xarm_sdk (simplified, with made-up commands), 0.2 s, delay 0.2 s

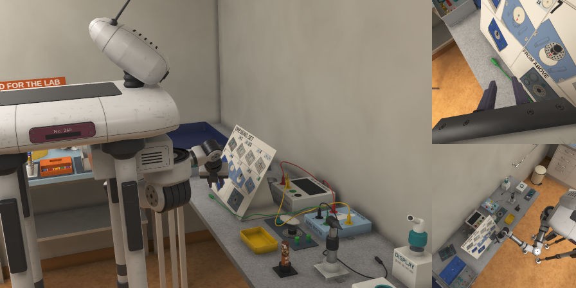R 543 495 101, 23 52 -82, 92 -40 0, 33. Base. Camera -28 -1261 836, 30 91 -29, 95 -32 -3
arm.set_servo_cartesian([542.6, 495.3, 100.7, -179.9, -34.9, 66.4])
arm.set_gripper_position(251)
base.move(0.0, 0.0, 0.0)

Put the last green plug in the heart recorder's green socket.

arm.set_servo_cartesian([542.3, 557.3, 58.0, -179.6, -41.6, 69.9])
base.move(-0.1, 0.0, 0.0)
